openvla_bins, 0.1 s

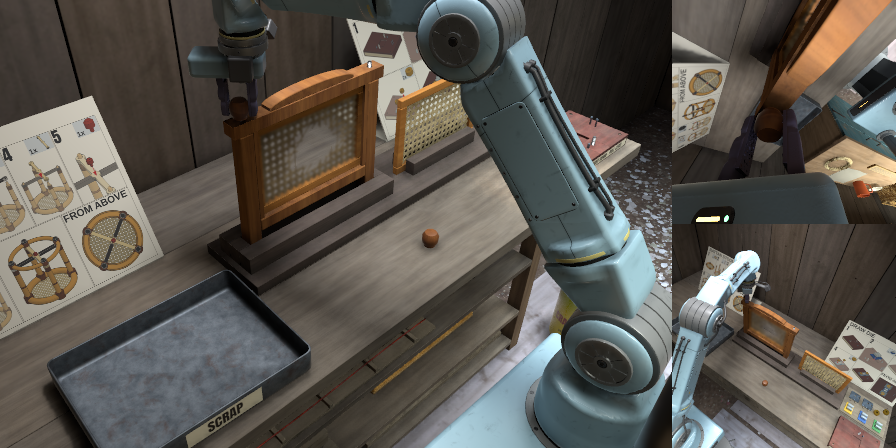R -130 -174 963, 0 79 62, 100 3 -4, 29. Base. Camera 779, 0 -78 -63

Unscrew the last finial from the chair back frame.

128 128 129 128 119 121 0 128 128 128
